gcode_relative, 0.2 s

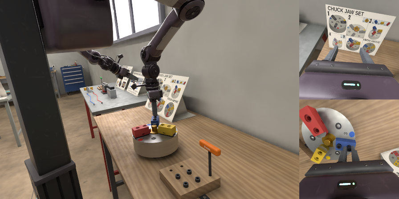R 384 24 929, 0 0 -100, 57 82 0, 13. L 540 374 1060, 81 -14 -57, -18 -98 0, 70. Base. Camera -198 -628 1232, 63 73 -26, 74 -67 -10

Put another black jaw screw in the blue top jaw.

T1 G91 G1 X-0.5 Y-0.6 Z-5.4 A0.0 B0.0 C0.0 S0.5
